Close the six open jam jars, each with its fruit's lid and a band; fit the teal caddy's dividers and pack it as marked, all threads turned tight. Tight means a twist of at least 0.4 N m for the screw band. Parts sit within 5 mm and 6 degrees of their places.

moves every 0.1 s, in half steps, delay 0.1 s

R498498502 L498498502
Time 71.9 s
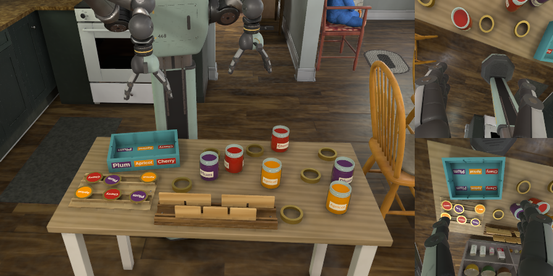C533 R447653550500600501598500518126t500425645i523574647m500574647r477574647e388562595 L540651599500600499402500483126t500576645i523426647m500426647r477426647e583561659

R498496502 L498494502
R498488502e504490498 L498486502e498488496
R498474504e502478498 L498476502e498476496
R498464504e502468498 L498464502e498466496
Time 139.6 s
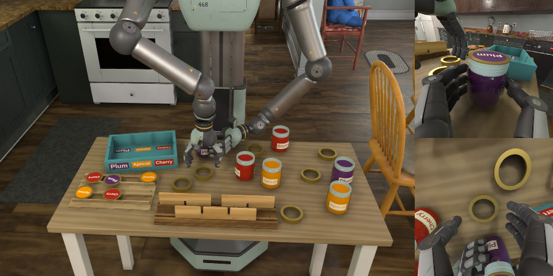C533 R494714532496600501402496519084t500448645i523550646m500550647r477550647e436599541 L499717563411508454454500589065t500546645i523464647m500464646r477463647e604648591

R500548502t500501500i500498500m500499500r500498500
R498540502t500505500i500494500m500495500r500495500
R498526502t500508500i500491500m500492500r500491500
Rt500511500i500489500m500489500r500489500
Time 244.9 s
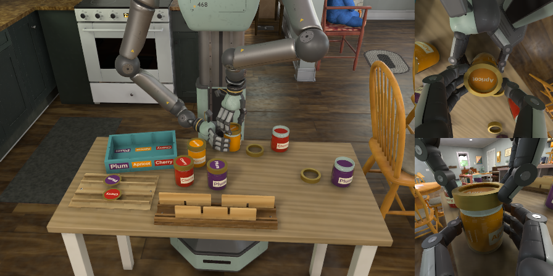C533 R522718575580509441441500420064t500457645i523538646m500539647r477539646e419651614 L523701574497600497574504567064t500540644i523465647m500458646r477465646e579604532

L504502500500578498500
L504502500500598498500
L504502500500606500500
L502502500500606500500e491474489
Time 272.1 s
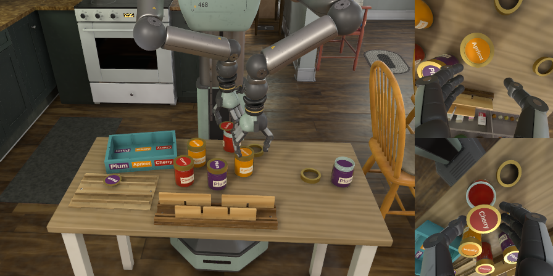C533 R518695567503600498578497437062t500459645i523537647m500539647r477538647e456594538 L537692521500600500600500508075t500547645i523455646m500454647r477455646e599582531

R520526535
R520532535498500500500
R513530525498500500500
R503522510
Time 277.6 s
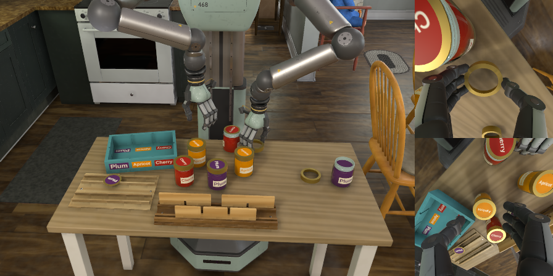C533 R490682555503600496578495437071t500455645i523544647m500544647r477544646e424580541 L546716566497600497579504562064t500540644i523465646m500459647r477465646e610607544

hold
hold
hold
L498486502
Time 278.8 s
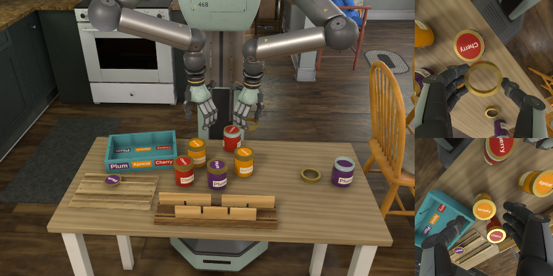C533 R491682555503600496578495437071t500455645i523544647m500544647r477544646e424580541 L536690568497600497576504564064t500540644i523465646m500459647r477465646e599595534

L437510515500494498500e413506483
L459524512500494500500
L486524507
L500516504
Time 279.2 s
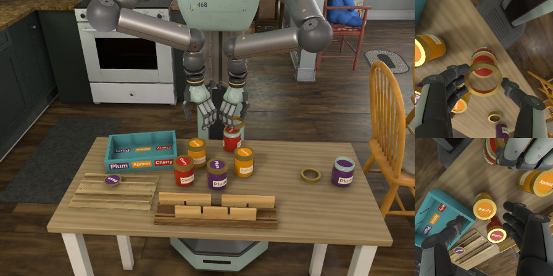C533 R490682555504600496578495437071t500455645i523544647m500544647r477544646e424580541 L524692570498600497574503567064t500540644i523465646m500459647r477465646e580595529

hold
hold
hold
R491506510494510492500t500498500i500502500m500502500r500502500
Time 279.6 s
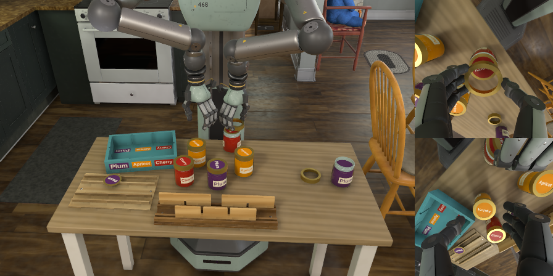C533 R490682555503600496578495437071t500455645i523544647m500544647r477544646e424580541 L525694570497600497574504567064t500540644i523465646m500459647r477465646e580597530

R487514519489522481500t500494500i500505500m500505500r500505500
R482522531486536467500t500491500i500508500m500508500r500508500
R480526539482544455500t500491500i500508500m500508500r500508500
R484524537484542455500
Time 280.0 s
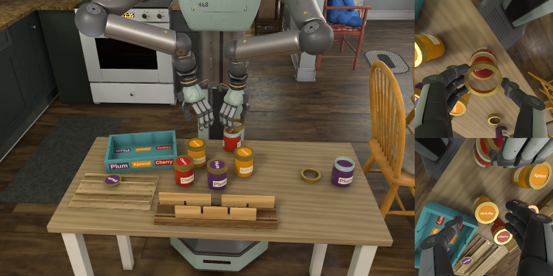C533 R488686559519597486561477424082t500449645i523549647m500549647r477549647e411586547 L525694570497600497574504567064t500540644i523465646m500459647r477465646e580597530

R490520532490536461500e373570653
R497520526492532464500e397568669
R497522524494532464500e423552660
R499522522494530462500
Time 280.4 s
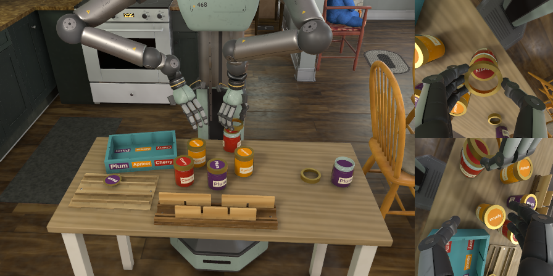C533 R486691565540587472529459414090t500445645i523553647m500553647r477553647e384602579 L524694570498600497574504567064t500540644i523465646m500459647r477465646e580597530

R503522520494530458500
R511526525495532450500
R518534531497536440500
R528536536500536432500
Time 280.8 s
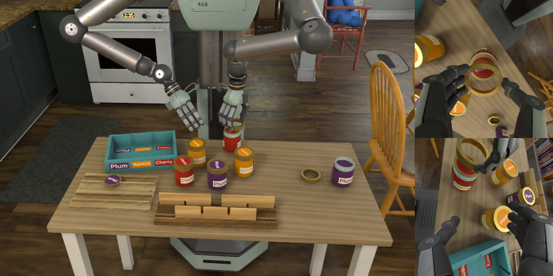C533 R488697571557570458493453412091t500445645i523553647m500553647r477553647e378609600 L525694570497600497574504567064t500540644i523465646m500459647r477465646e580597530

R540536536504532428500e540576532
R550536537506526428500e557588525
R562538535510522426500e576598530
R566544532510516430500
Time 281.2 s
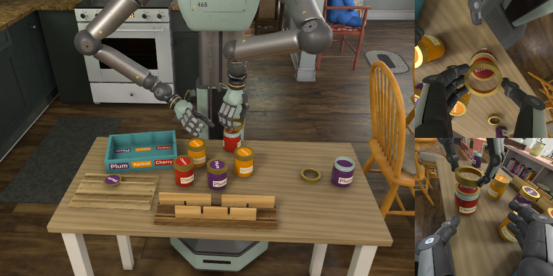C533 R497704578575537445452472417091t500445645i523553647m500553647r477553647e386625609 L524694570497600497574504567064t500540644i523465646m500459647r477465646e580597530

R565552528509510438500
R547550521508506458500
R523542511505504480500
R506526502
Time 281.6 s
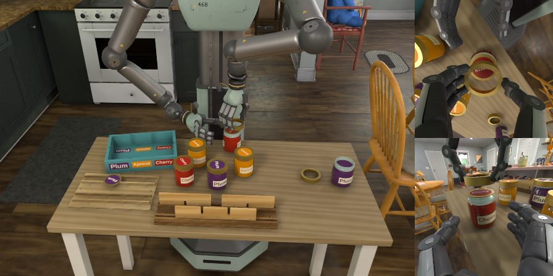C533 R509714583580510441441500420091t500445645i523553647m500553647r477553647e406644618 L525694570497600497574504567064t500540644i523465646m500459647r477465646e580597530

R500510500500500500500
R500502500
hold
hold
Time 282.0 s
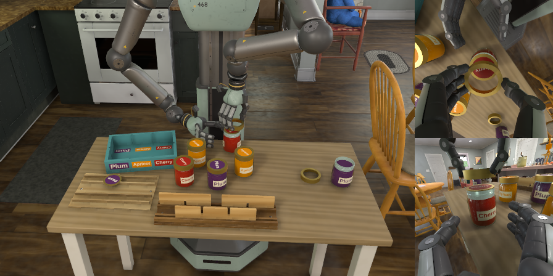C533 R509716583580509440440500420091t500445645i523553647m500553647r477553647e410646620 L525694570497600497574504567064t500540644i523465646m500459647r477465646e580597530

hold
hold
R502500500
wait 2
R504500502
R514500497
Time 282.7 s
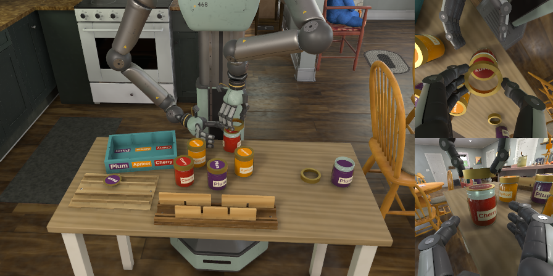C533 R509716583580509440440500420091t500445645i523553647m500553647r477553647e410646620 L525694570497600497574504567064t500540644i523465646m500459647r477465646e580597530

R527500487
R539502476e527514479
R550504469
R544504470
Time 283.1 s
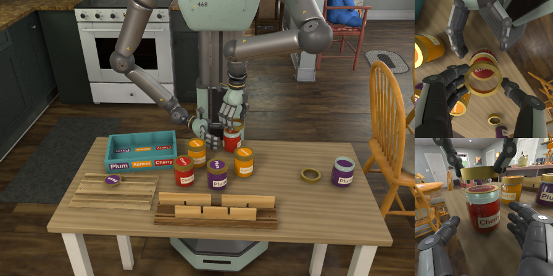C533 R516717579580509440440500420091t500445645i523553647m500553647r477553647e413648618 L525694570497600497574504567064t500540644i523465646m500459647r477465646e580597530

R531502478t500504500i500499500m500499500r500498500
R519502489t500508500i500495500m500495500r500495500
R510500495t500510500i500492500m500492500r500491500
R504500498t500510500i500489500m500489500r500489500
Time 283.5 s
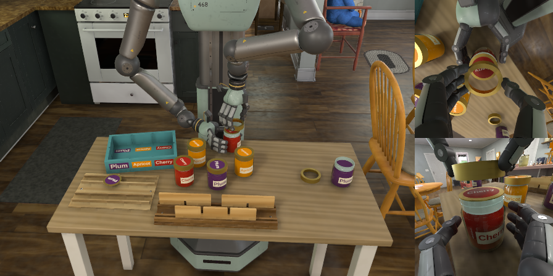C533 R522718574580509440440500420084t500449645i523551647m500551647r477550647e419650615 L525694570497600497574504567064t500540644i523465646m500459647r477465646e580597530

Ri500488500m500489500r500489500
Rt500505500i500488500m500488500r500488500
R502498502t500505500i500488500m500488500r500501500
Rt500501500i500499500m500498500r500498500
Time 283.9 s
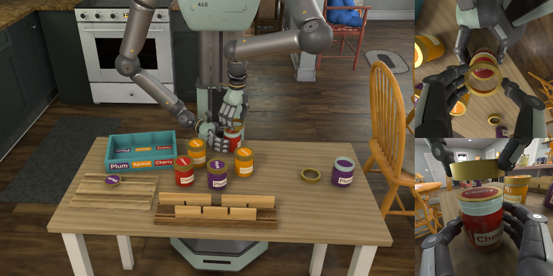C533 R522718574580509440440500420067t500455645i523539647m500539647r477540647e419651615 L525694570497600497574504567064t500540644i523465646m500459647r477465646e580597530

Rt500518498i500494499m500494499r500492499
Rt500532493i500486497m500486497r500483497
Rt500535491i500483497m500483497r500482497
Rt500537489i500478496m500478496r500477496
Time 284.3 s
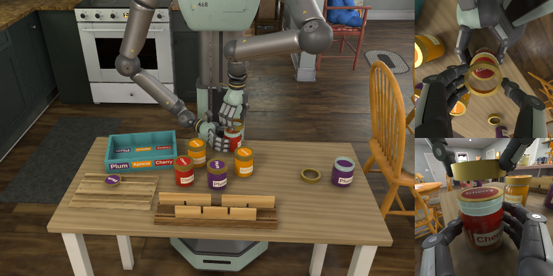C533 R522718574580509440440500420064t500457645i523538647m500539647r477539646e419651615 L525694570497600497574504567064t500540644i523465646m500459647r477465646e580597530

Rt500537489m500477496r500476496
Ri500478496
hold
hold
R498498500
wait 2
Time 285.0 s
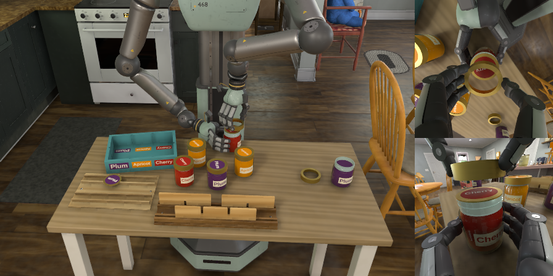C533 R522718574580509440440500420063t500457645i523537647m500538647r477539646e419651615 L525694570497600497574504567064t500540644i523465646m500459647r477465646e580597530

hold
L496508508
L491518514
L491526514
L491528510
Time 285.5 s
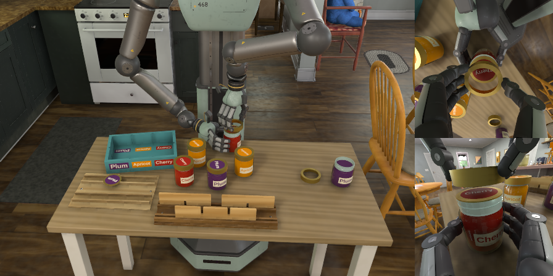C533 R522718574580509440440500420063t500457645i523538647m500538647r477539646e419651615 L524696571497600497574504567064t500540644i523465646m500459647r477465646e579599530

L496522506
L500516504
L502508502500500502500
hold
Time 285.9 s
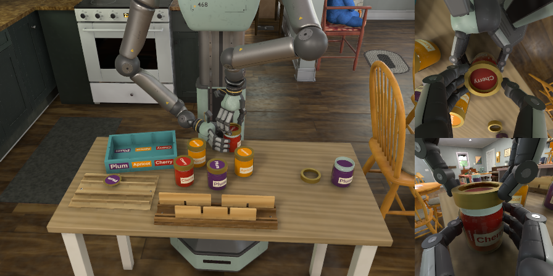C533 R522718574580509440440500420063t500457645i523537647m500538647r477539646e419651615 L522701572497600497574504567064t500540644i523466646m500459647r477465646e578603532

hold
L502504502500524500500
L504504502500552500500e496486496
L504504500500578500500
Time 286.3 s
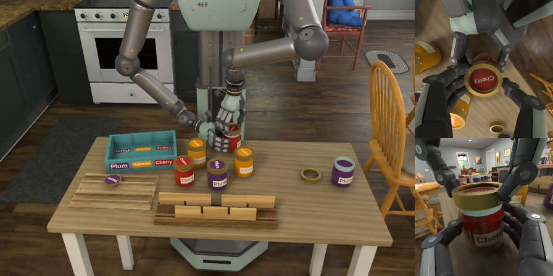C533 R522718574580509440440500420063t500457645i523537647m500538647r477539646e419651615 L522701572496600497578504562064t500540644i523466646m500459647r477465646e578602532

L504504500500598498500
L504504502500608498500e489476489
L504504502500608500500
L502504502502606500500e484472491
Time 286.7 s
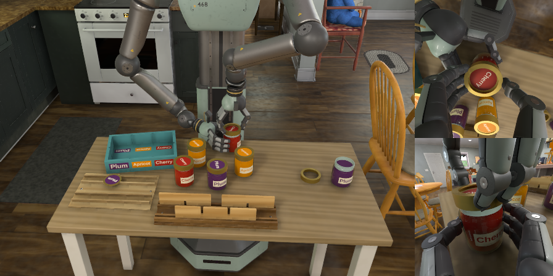C533 R522718574580509440440500420063t500457645i523537647m500538647r477539646e419651615 L522701572496600500600504500064t500540644i523466646m500459647r477465646e576597530

L500504502502606500500
L500504504500608500500
L500504504500608500500e488498499
L500504504500610498500
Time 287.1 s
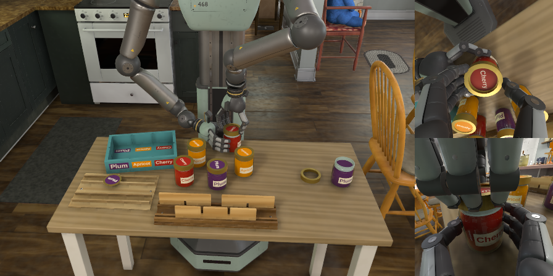C533 R522718574580509440440500420063t500457645i523537647m500538647r477539646e419650615 L523701572497600503570504429064t500540644i523466646m500459647r477465646e573592528

L502504504500606500500
L502504504502608500500e488502501
L502504506500608498500
L502504506500610500500e478496499
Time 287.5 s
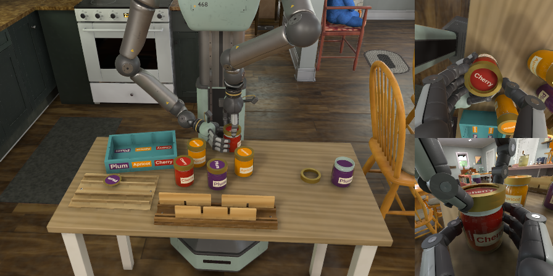C533 R522718574580509440440500420063t500457645i523537647m500538647r477539646e419651615 L522701572500600504498504400064t500540644i523466646m500459647r477465646e570591527

L502504506502608500500e486502501
L504504506500608498500
L506504506500608500500e484502501
L504504506500608500500e492508502
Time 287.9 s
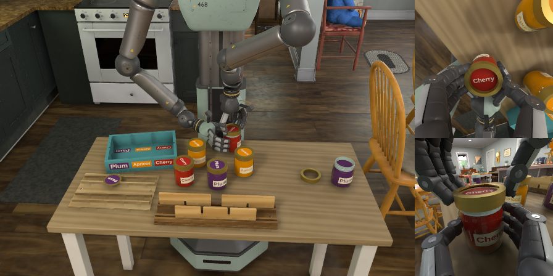C533 R522718574580509440440500420063t500457645i523537647m500538647r477538646e419651615 L522702572503600503426504433064t500540644i523466646m500459647r477465646e565590527

L506504506500606498500e488506501
L506504506500606498500e494510502
L506504504500608500500
L508504504502608500500e504506502
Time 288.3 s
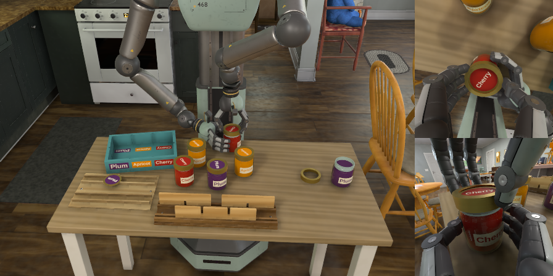C533 R522718574580509440440500420063t500457645i523537647m500538647r477538646e419651615 L522702572504600499400504506064t500540644i523466646m500459647r477465646e563591528

L508504504500608498500e502508502
L508504504500608498500e510514503
L508504504500604500500t500471493i500514497m500519497r500515497e510506501
L508504504500586500500t500490499i500505500m500507500r500505500e502496498
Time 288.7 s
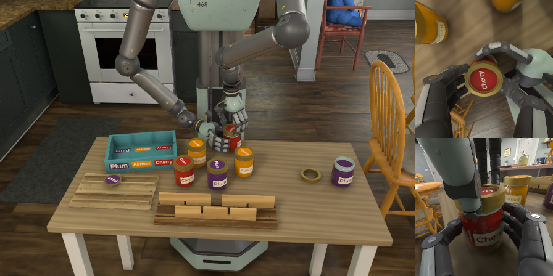C533 R522718574580509440440500420063t500457645i523537647m500538647r477538646e419651615 L522702572502600497435504576064t500540644i523466646m500459647r477465646e563592528

L508502502500566498500t500501500i500500501m500500501r500499500
L506502502500538498500i500499500m500499500
L506500502r500499500
L506498502t500499500i500499500m500499500r500499500
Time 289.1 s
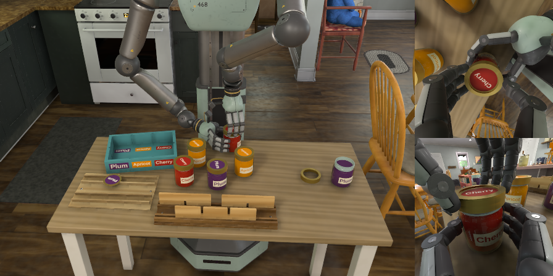C533 R522718574580509440440500420063t500457645i523537647m500538647r477538646e419651615 L522702572501600496478504598068t500543644i523464647m500457647r477464646e562590528

L506498502500496500500t500502500i500498500m500497500r500497500
L504498502500476500500t500506500i500491500m500493500r500491500
L504498502500452500500t500509500i500487499m500492499r500490500
L502500502500426500500t500506500m500496499r500492500
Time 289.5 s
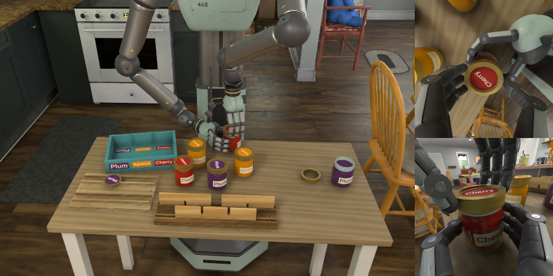C533 R522718574580509440440500420063t500457645i523537647m500538647r477538646e419651615 L522702572501600496472504596073t500545644i523461647m500454647r477461646e562591528

L498500502500406500500t500502501i500495500m500499500
L498498502500400500500i500500501m500502500
L500498502500396500500
L500500500498396500500i500501500m500502500
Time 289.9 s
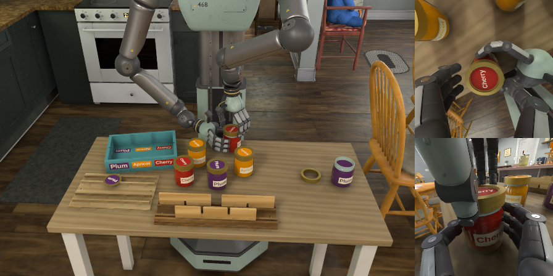C533 R522718574580509440440500420063t500457645i523537647m500538647r477538646e419651615 L522702573503600498420504560082t500550645i523451646m500450647r477453647e566595529

L500500502498398500500i500501500
L500498502500396500500
L500498502500396500500
L500500502500398500500
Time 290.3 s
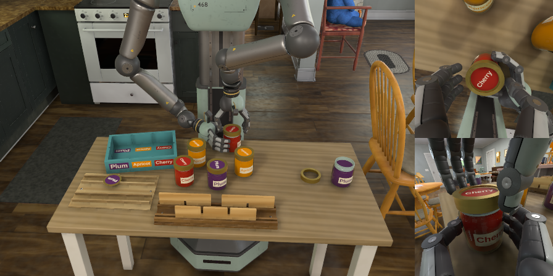C533 R522718574580509440440500420063t500457645i523537647m500538647r477538646e419651615 L522702572504600501401504485080t500549645i523452647m500452646r477453647e572600530

L500500502500396500500e524514507
L500500500498396500500
L502500500498398500500e510494499
L502498500500396500500
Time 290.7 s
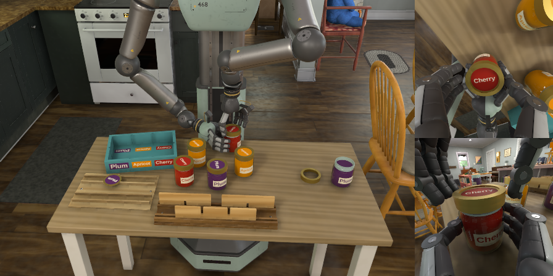C533 R522718574580509440440500420063t500457645i523537647m500538647r477538646e419651615 L522702572502600503440504420080t500549645i523452647m500452646r477453647e577604532

L500498502500398500500
L502500504500398500500
L502498502500400500500t500499500i500501500m500502500r500502500e523514511
L500498502500416500500t500495500i500505500m500505500r500505500e508496500
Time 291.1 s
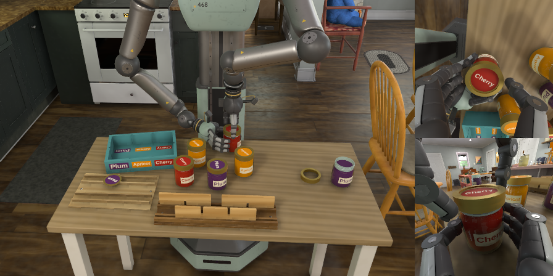C533 R522718574580509440440500420063t500457645i523537647m500538647r477538646e419651615 L523702572499600504514504401080t500549645i523452647m500452646r477453647e581606533

L500500502500438500500t500492500i500508500m500509500r500509500e496486494
L500500502500466500500t500489500i500511500m500511500r500511500
Li500512500m500512500r500512500
Lt500504500i500512500m500499500r500511500
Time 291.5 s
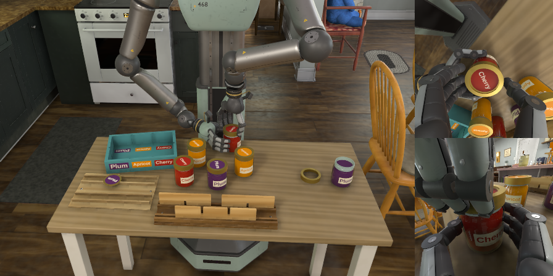C533 R522718574580509440440500420063t500457645i523537647m500538647r477538646e419651615 L522702572498600503558504418068t500544645i523459647m500459647r477461647e582605533

Lt500488498i500504499m500507499r500504499
Lt500472494i500507498m500514498r500509498
L502500500t500460488i500512497m500520497r500514497
Lt500463489i500514497m500521497r500516497
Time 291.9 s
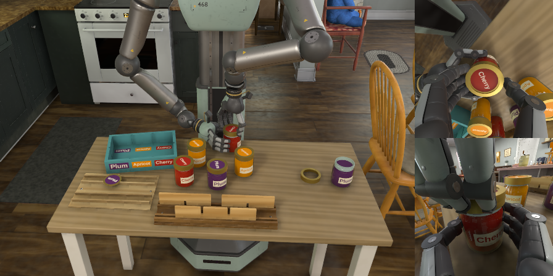C533 R522718574580509440440500420063t500457645i523537647m500538647r477538646e419651615 L522702572498600503558504419065t500543645i523466646m500460646r477466646e582605533

Lt500462488i500517496m500525496r500520496
Li500518496
Lm500526495
hold
L502498504
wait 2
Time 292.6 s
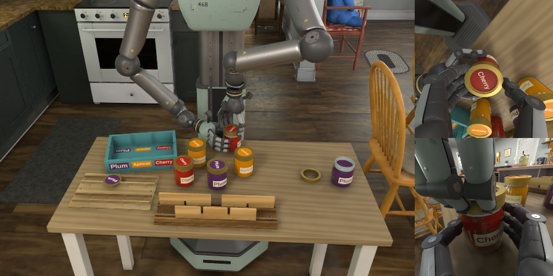C533 R522718574580509440440500420063t500457645i523537647m500538647r477538647e419651615 L523702572497600503558504419064t500541644i523467646m500459647r477465646e583605533

L502498502500522500500
L502498502500548500500
L502500502500574500500
L500500502500592500500e471476486
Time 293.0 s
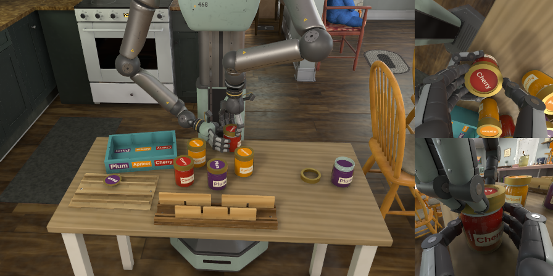C533 R522718574580509440440500420063t500457645i523537647m500538647r477538647e419651615 L523702572498600504536505407064t500541644i523467646m500459647r477465646e582604533

L500498502498598500500
L500498502498600500500
L502500502500600498500
L502500502500600500500
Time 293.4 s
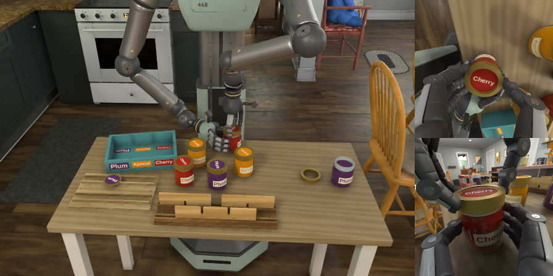C533 R522718574580509440440500420063t500457645i523537647m500538647r477538647e419651615 L522702572501600504465504407064t500541644i523467646m500459646r477465646e576599530

L502500502500602500500e466474492
L502500504500602500500
L502500502500602500500
L504500502500600500500
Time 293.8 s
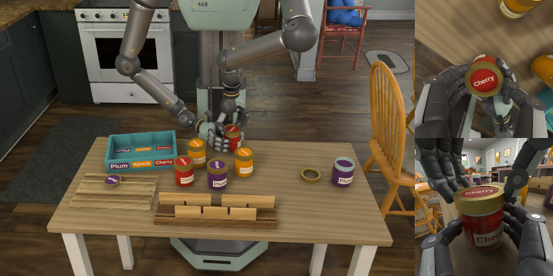C533 R522718574580509440440500420063t500457645i523537647m500538647r477538647e419650615 L522702572504600502410504457064t500541644i523467646m500459646r477466646e568595529

L504500502500600500500
L504500502500596500500e480486497
L504500502500580500500e498502500
L504500502500560500500
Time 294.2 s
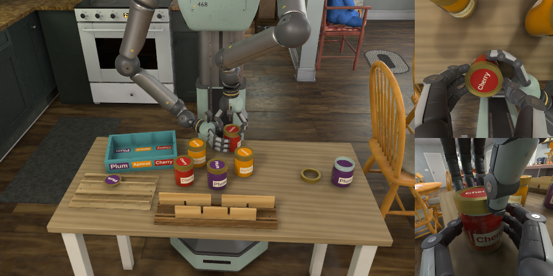C533 R522718574580509440440500420063t500457645i523537647m500538647r477538646e419651615 L522702572504600499404504527064t500541644i523467646m500459646r477466646e563591528

L504500502500534500500
L504500502500514500500
hold
hold
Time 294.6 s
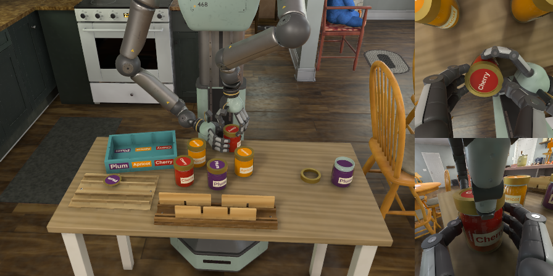C533 R522718574579509439439500421063t500457645i523537647m500538647r477538646e419651616 L522702572503600498411504546064t500541644i523467646m500459646r477466646e562591528

L504500502500518500500
L504500502500532500500
L504500502500526500500
hold
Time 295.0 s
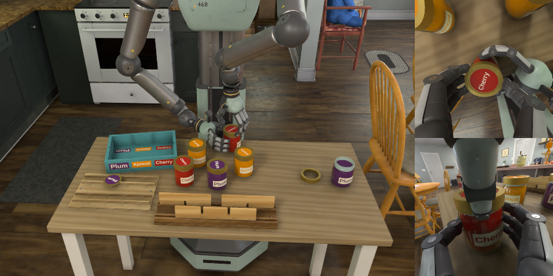C533 R522718574578509438438500422063t500457645i523537646m500537646r477538646e420651616 L522702572503600498417504556064t500541644i523467646m500459646r477466646e562590528

hold
Rt500529494i500484497m500484497r500484498 L506498502500502500500
Rt500510499i500495499m500495499r500494499 L506498502500496500500
Rt500499500i500501500m500500501r500500501
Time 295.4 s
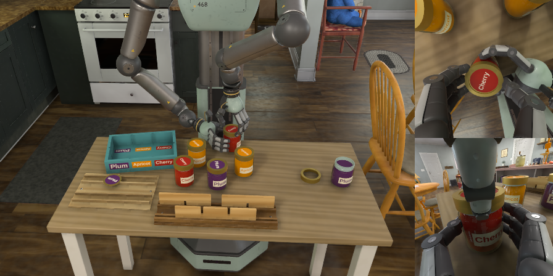C533 R522718574578509438438500422063t500456645i523537646m500537646r477538646e420651617 L522702572503600498416503554064t500541644i523467646m500459646r477466647e562590528

Rm500501500r500501500
Ri500501500m500501500r500501500
R498498504t500501500i500501500m500501500r500501500
R492498508t500499500i500503500m500503500r500503500 L502492500
